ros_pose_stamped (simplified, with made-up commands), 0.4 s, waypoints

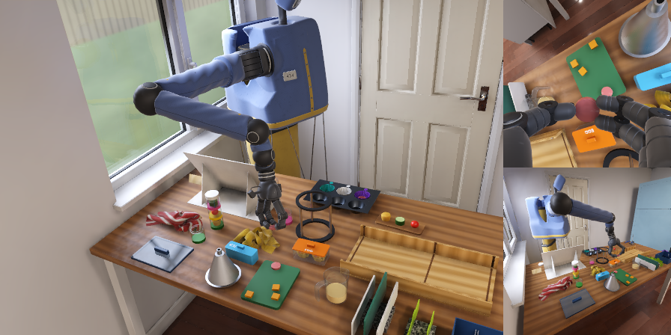R 707 -544 198, 34 -14 -93, -94 -4 -34, 27, tips 0 -27 159, 15 22 160, -15 22 160. Base. Camera 1796 -1180 1132, -78 41 -47, 51 85 -10
pose: {position: {x: 0.7073, y: -0.5438, z: 0.1979}, orientation: {x: -0.699, y: 0.690, z: -0.175, w: 0.070}}
gripper: {position: 0.0266}
thumb: {thumb_x: 0.0000, thumb_y: -0.0273, thumb_z: 0.1588}
index: {index_x: 0.0152, index_y: 0.0217, index_z: 0.1602}
middle: {middle_x: -0.0152, middle_y: 0.0219, middle_z: 0.1602}
base: {forward: 0.0000, left: 0.0000, turn_left: 0.000}

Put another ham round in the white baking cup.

pose: {position: {x: 0.6681, y: -0.4466, z: 0.2334}, orientation: {x: -0.717, y: 0.658, z: -0.207, w: 0.094}}
gripper: {position: 0.0233}
thumb: {thumb_x: 0.0000, thumb_y: -0.0253, thumb_z: 0.1581}
index: {index_x: 0.0152, index_y: 0.0205, index_z: 0.1596}
middle: {middle_x: -0.0152, middle_y: 0.0201, middle_z: 0.1596}
